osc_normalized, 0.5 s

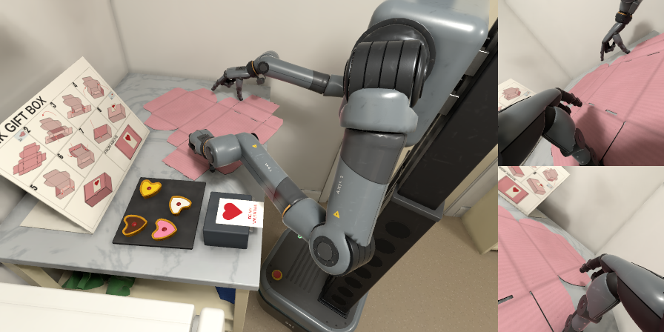R 646 -178 30, 30 12 -95, 87 37 32, 75, tips 16 -17 119, 29 105 124, 6 44 75, -13 40 67. L 482 172 32, 30 -15 -94, -85 40 -33, 75, tips 17 17 119, 29 -105 124, 6 -44 75, -13 -40 67. Base. Camera 33 660 646, 35 -61 -71, -84 -55 6

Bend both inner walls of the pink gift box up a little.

[-0.125, -0.084, 0.135, -0.219, 0.440, 0.098, -0.22, 0.004, 0.075, 0.036, -0.005, -0.048, 0.014, 0.000, -0.001, -0.007, 0.000, 0.000, 0.000, 0.109, 0.083, 0.132, 0.233, 0.453, -0.098, -0.20, 0.001, -0.072, 0.031, -0.006, 0.057, 0.013, 0.000, 0.001, -0.007, 0.001, -0.002, -0.007, 0.000, 0.000, 0.000]
